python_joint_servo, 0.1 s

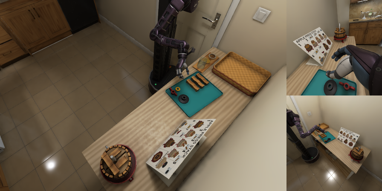R joints -28 30 33 121 -6 -72 118, 323 -525 258, 70 -23 -67, -31 -95 0, 41, tips 13 12 104, 20 66 105, 5 66 105, -9 34 55, -18 33 50. Torso joints 828. Base. Camera 476 -1229 1066, -31 43 -85, 83 56 -2
arm.servo_j([-0.483, 0.531, 0.580, 2.115, -0.105, -1.248, 2.053])
arm.gripper.move(0.041)
arm.move_thumb(0.013, 0.012, 0.104)
arm.move_index(0.020, 0.066, 0.105)
arm.move_middle(0.005, 0.066, 0.105)
arm.move_ring(-0.009, 0.034, 0.055)
arm.move_little(-0.018, 0.033, 0.050)
torso.move(0.828)
base.move(0.000, 0.000, 0.000)

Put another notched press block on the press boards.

arm.servo_j([-0.462, 0.468, 0.503, 2.117, -0.203, -1.249, 2.082])
arm.move_thumb(0.013, 0.013, 0.104)
arm.move_middle(0.005, 0.067, 0.105)
torso.move(0.829)
